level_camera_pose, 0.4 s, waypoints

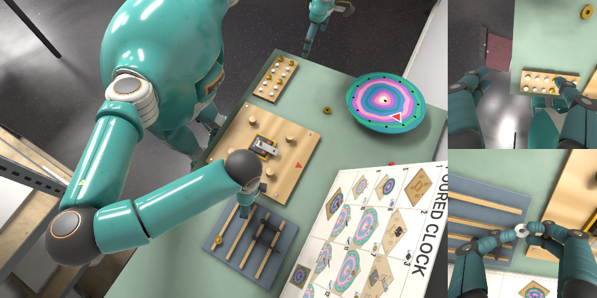R 0 702 182, 4 100 2, 22 -3 98, 14, tips 0 -18 130, 12 14 131, -12 12 130. L 217 620 653, 0 100 0, -47 0 -88, 110, tips 0 64 146, 12 -63 147, -12 -63 146. Base. Camera 1594, -9 90 42, 100 10 0
R500676295504600502522497598014t500500500i500500500m500500500 L554655413500600500453500412110t500500500i500500500m500500500 B500500500

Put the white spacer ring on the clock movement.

R502673304503600502462499592000t500503498i500497498m500499499 Lm500500501
